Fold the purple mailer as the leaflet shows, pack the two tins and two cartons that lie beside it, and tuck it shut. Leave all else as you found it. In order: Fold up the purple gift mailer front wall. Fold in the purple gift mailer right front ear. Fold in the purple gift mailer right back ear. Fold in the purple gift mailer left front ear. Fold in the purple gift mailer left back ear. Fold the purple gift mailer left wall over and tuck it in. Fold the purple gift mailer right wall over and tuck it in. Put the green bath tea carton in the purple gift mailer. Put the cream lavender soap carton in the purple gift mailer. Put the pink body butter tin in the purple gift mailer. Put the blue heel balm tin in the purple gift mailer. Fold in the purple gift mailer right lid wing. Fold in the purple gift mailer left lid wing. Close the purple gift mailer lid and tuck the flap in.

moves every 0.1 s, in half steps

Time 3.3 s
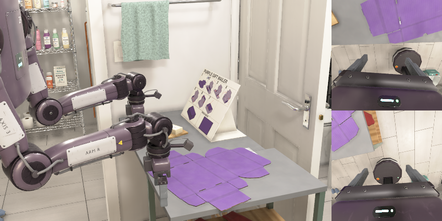C519 R489647496500600500517500401110e415594443 L465641605500600500517500401110e392595551

R498502499 L498500499
R500498500501500498500
R508488506501496494500
R522474514500490487500
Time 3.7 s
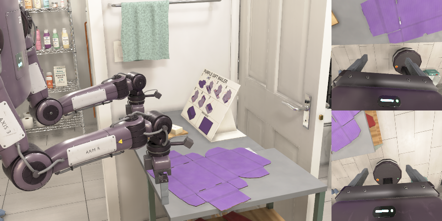C519 R490645498503600500519500402110e416594443 L465641605500600500517500401110e392595551

R536454526501482476500
R542436540503474468500
R544418553503468461500
R537404567503462456500
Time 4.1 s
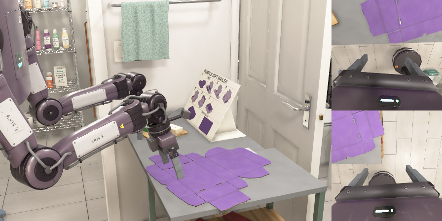C519 R500629508529596505538493408110e422592440 L465641605500600500517500401110e392595551

R522394577505454453500e552482475
R501390587504446450500e559476470
R476400584501438451500e564470464
R454428573500436457500e565462458
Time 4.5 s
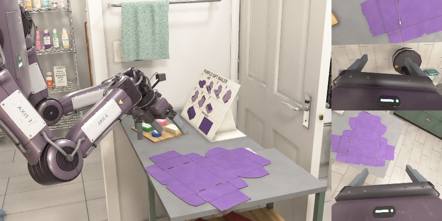C519 R498606527556579525568474431110e435587433 L465641605500600500517500401110e392595551

R439462558500438466500e568452452
R429494544499440477500e570444453
R420516532498440490500e570436462
R406528523496442503500e564430473
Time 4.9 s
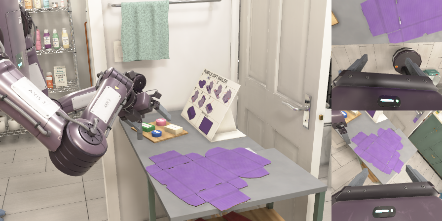C519 R482605536549572549587462468110e451574423 L465641605500600500517500401110e392595551

R396540504489446512500e559428484
R398550475483452518500e554424488
R410552448478462525500e550420488
R430546427473472526500e542418493
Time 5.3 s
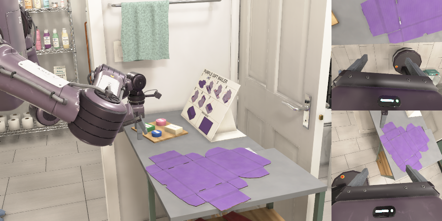C519 R461616529521584550596473503110e463558420 L465641605500600500517500401110e392595551

R450534419472484523500e536416501
R467526417468494522500e532420503
R481518413467500519500e524426506
R489512410468504517500e519428503
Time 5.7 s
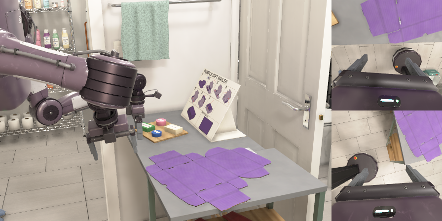C519 R455621510506595530599490511110e470540420 L465641605500600500517500401110e392595551

R496508410468508513500e514432503
R500502414470512509500e509440505
R504498425473512508500e506446506
R505496435477512506500e503458504
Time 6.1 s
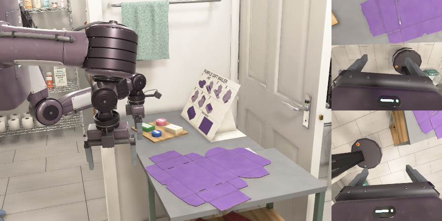C519 R456621492501600509600499504110e472527420 L465641605500600500517500401110e392595551

R505496448480510503500e504468502
R503498461486508501500e503476504
R501498478493504501500e501486503
hold
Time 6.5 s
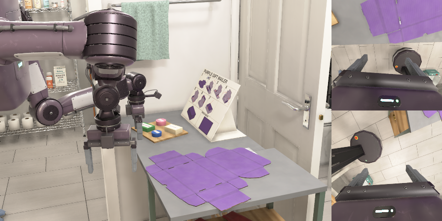C519 R457620485500600500600500499110e472521420 L465641605500600500517500401110e392595551

hold
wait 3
R496502498
hold
R496502498
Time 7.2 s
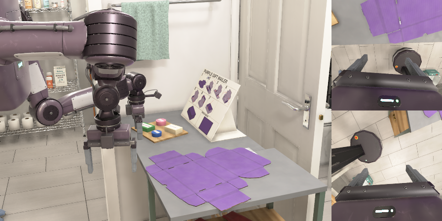C519 R456620485500600500600500500110e472521420 L465641605500600500517500401110e392595551

hold
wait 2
L502500496
L510498494501506498500
L524494488505512496500
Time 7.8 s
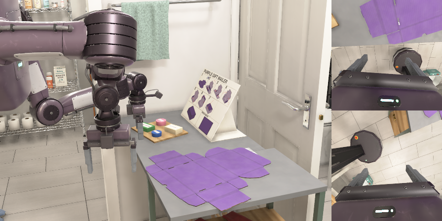C519 R456620485500600500600500500110e472521420 L466641604501600501513500401110e393595551

L542490481506520494500
L557484474506526492500
L572480463508532489500
L584472452510540485500
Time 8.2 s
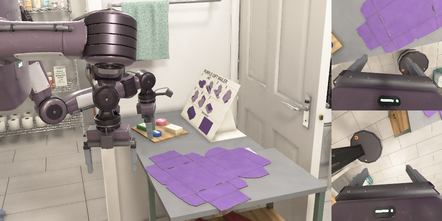C519 R456620485500600500600500500110e472521420 L481637597508599505492506401110e396594551

L598464439512546482500
L609456422513552480500
L618446406515558476500e546484502
L622436386517564473500e552480505
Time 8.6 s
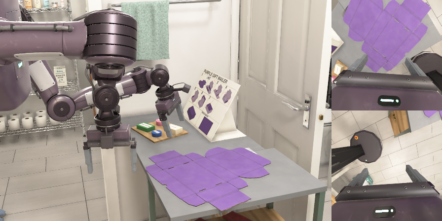C519 R456620485500600500600500500110e472521420 L506626579528596509454522414110e405592552

R498502499 L616430367515568472500e552476505
L607426351513570471500e554472504
L592422336512570468500e554470504
L571424327511568472500e554468506
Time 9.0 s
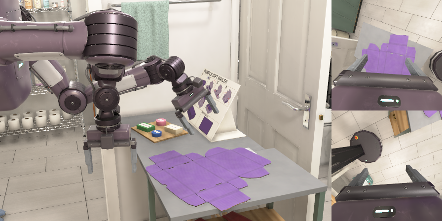C519 R456621485500600500600500500110e472522420 L529609545550586498424543451110e417586553

L548428324507564474500e555462507
L528434327503558477500e553460508
L511444334499550481500e552456509
L498452347494542486500e550452513
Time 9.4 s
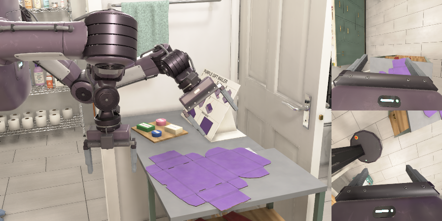C519 R456620485500600500600500500110e472522420 L535595507559578478419557486110e428577554

L486460359490534490500e547450514
L477472372487526495500e543448514
L470484387487522500500e541446513
L463498403488520505500e538444513
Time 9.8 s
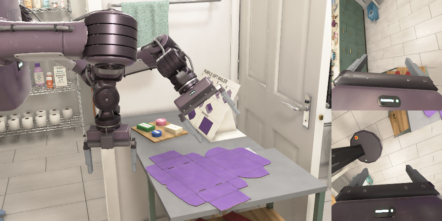C519 R456620485500600500600500500110e472521420 L530590480555574460419559497110e438566557

L457512423490518510500e534442513
L453526443494514515500e531440514
L453538466497510519500e526442514
L454544485500508521500e523444512
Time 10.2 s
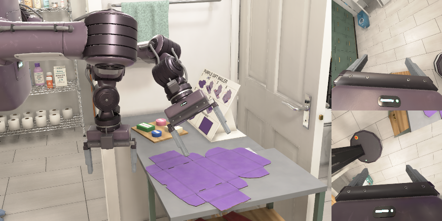C519 R456620485500600500600500500110e472522420 L520597469542578453413549503110e445553560

L456546502504504522500e521440511
L458550519506502523500e519440510
L463550532507498524500e515440510
L466546543510496524500e513444505
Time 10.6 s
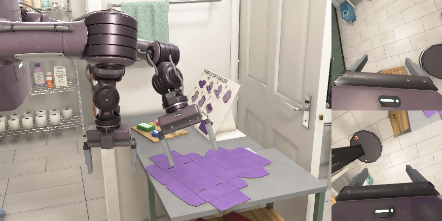C519 R456620485500600500600500500110e472522420 L512608474527586457405532505110e449540563

L469542554511494522500e511448506
L473540560513490523500e507452504
L477534565514488521500e503456504
L480528568513488518500e502456505
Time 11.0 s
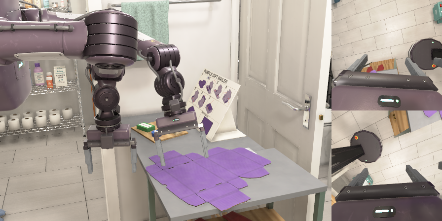C519 R456620485500600500600500499110e472521420 L507616488516593468401516500110e450529564

L481524569511488517500e504460505
L485518567512488516500e501468503
L488514561513486514500e501472498
L489510555510488512500e501472503
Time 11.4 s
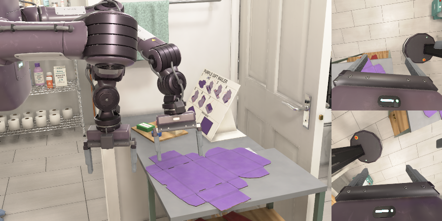C519 R456620485500600500600500500110e472522420 L504620502507597477401505491110e450522566

L490506549509490509500e499476502
L491504543507490508500e499480502
L492504532505492507500e500486496
L495502522504494505500e500494496
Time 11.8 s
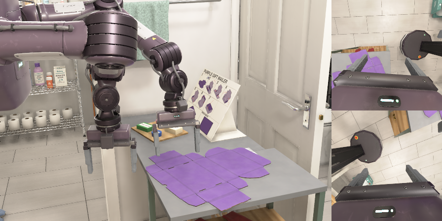C519 R456620485500600500600500500110e472521420 L503620511503598482401500484110e450517566

L497502510e500500500
Le501498498
hold
hold
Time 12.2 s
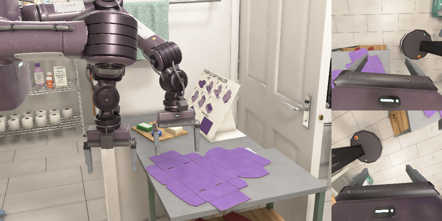C519 R456620485500600500600500500110e472521420 L502620512503598483401500483110e450516566

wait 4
L496502500
hold
hold
hold
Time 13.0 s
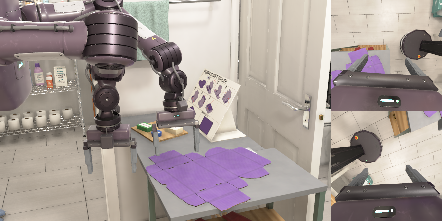C519 R456620485500600500600500500110e472521420 L502620512503598483401500483110e450516566

B502501502
B508503509
B516505518
B523507526
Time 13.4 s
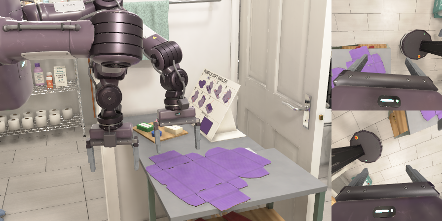C519 R459620488500600501600500502110e477521424 L504620516503598483402500481110e451516570

B530510533
B535512539
B538514543
B541515546
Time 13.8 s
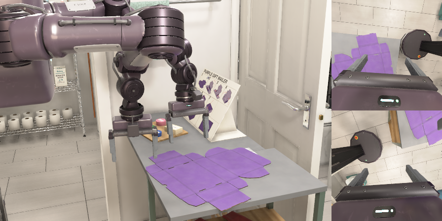C519 R472620507500600500599500514110e497522445 L513620540505598483405500469110e453517587

B542515547
B541514546
B539514544
B535513540
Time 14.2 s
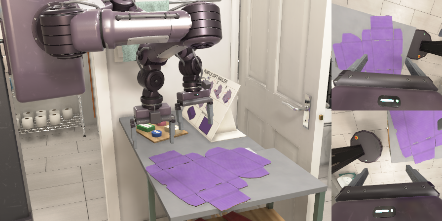C519 R485621531499600500596501528110e518521473 L521621570507598484410499456110e455516607

B530511534
B524508528
B518505520
B510503511
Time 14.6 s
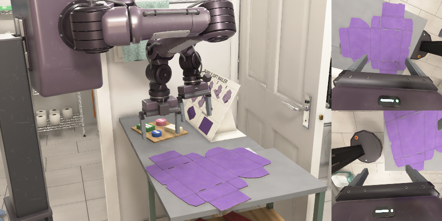C519 R490620547500600500593500536110e528521492 L523621589509598484414500448110e453516620

hold
hold
hold
hold
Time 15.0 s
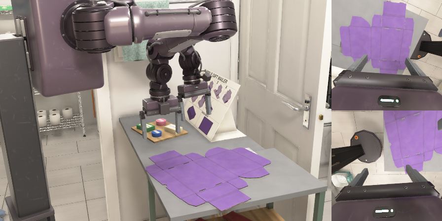C519 R490620547500600500593500537110e529521493 L522620589509598485415500448110e453516621

hold
hold
hold
hold
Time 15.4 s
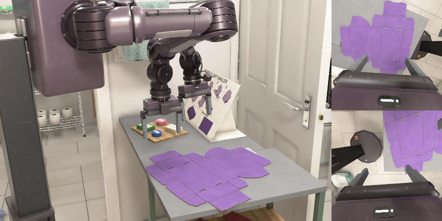C519 R490620548500600500593500537110e529521493 L523621590509598485415500448110e453516621

R498502499 L498502499
R498512499e500510500 L498510499e501512498
R498524499e500522500 L498524499e501524498
R498534499e500534500 L498536499e501536498
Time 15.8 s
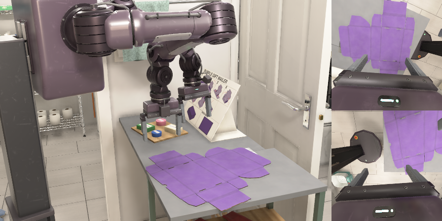C519 R490623548500600500593500537110e529524493 L522623590509598485415500448110e453519621

R498544499e500544500 L498544499e501544498
R498554499e500552500 L498552499e501550498
R498560499e499556502 L498560499e504556497
R498550499e500546500 L498550499e501548498
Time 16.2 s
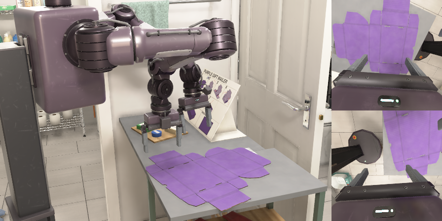C519 R490635548500600500593500537110e529535494 L523635590509598485415500448110e454530621

R498544499e500542500 L498544499e501544498
R496544498e500542500 L498542499e501542498
R498546499e500544500 L496546498e501546498
R500542500e500544500 L498542499e501544498
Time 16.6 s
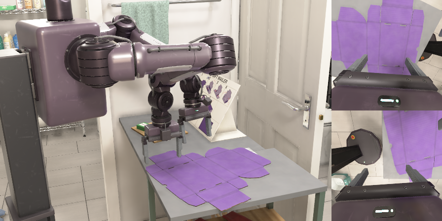C519 R490644548500600500593500537110e529545494 L523644590509598485415500448110e454540621

R498544499e500546500 L498544499e501546498
R498544499e500544500 L498544499e501546498
R498546499e500544500 L498544499e501546498
R498544499e500544500 L498542499e501544498
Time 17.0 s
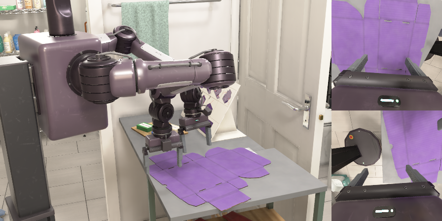C519 R490654548500600500593500537110e529555494 L523654590509598485415500448110e454550621

R498538499e501540498 L498536499e500540500
R498526499e501530498 L498526499e500530500
R498512499e501514498 L498514499e500516500
hold
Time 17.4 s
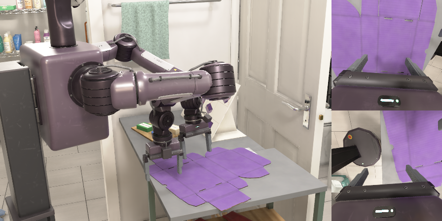C519 R490660548500600500593500537110e529561493 L523660590509598485415500448110e453556621

hold
hold
hold
R501504498500500500460 L498512499500500500460
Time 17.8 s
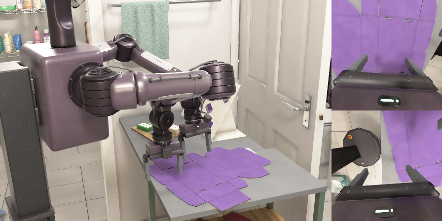C519 R490660548500600500593500537110e529561493 L523660590509598485415500448110e453556621

R503508499500500500460 L498522499500500500460
R501520498500500500460 L498524499500500500460
R498530499 L499522497
R498532499 L498524499500500500460
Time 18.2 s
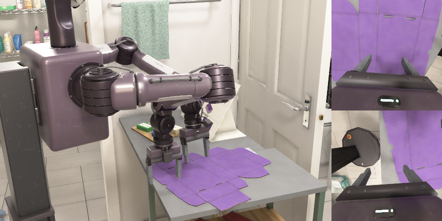C519 R490664548499600500593501537087e529563493 L523665590509598485415499448080e454559620

R499526497501500498460 L498524499500500500460
R499516497501500498460 L500522500501500498463
R498506499500500500460 L500522500
R497502501500500500460 L498520499
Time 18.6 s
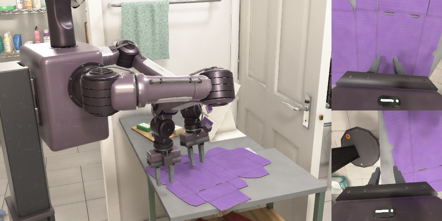C519 R491667548500600500593500537030e529565494 L523670590509598485415500448036e455562619

R497500501500500500463 L498518499
L498518499
L498518499
L498518499
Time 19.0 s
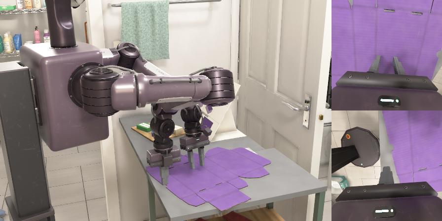C519 R491667548500600500593500537000e529565494 L523673590509598485415500448036e456565619

L498518499
L498524499
L498528499
L498520499
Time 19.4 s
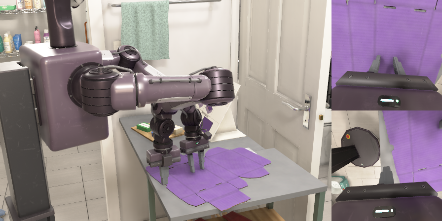C519 R490667548500600500593500537000e529565494 L523677590509598485415500448036e456567618

hold
hold
hold
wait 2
R502502501
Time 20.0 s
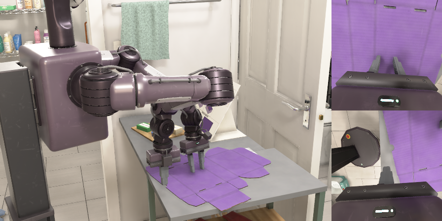C519 R490667548500600500593500537000e528565494 L523677590509598485415500448036e456567617

hold
hold
hold
R504522502 L496520498
R508540506 L494520499
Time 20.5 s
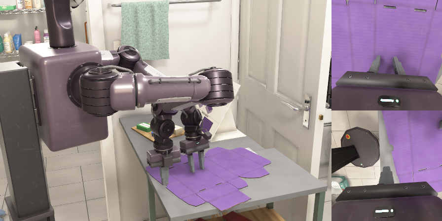C519 R491668548500600500593500537000e528566494 L523677590509598485415500448036e456567617

R508544506
R506540506500498500500
R506530506
R509522505e498502508
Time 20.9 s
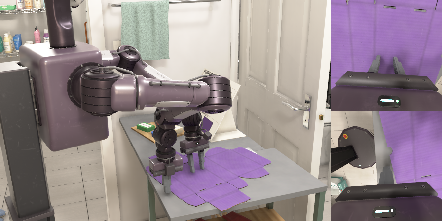C519 R493677549500600500593500538000e527571496 L523677590510598485415500448036e456567618

R512512507e498498508 Le506504494
R515504510
hold
hold
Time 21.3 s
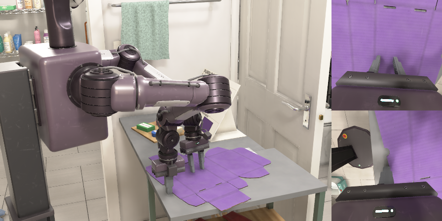C519 R494678550499600500592501538000e527571497 L523677590510598485415500448036e457566617

R508500506514502508500
R508494506526502514500
R510490507532502517500
R510486507534500518500
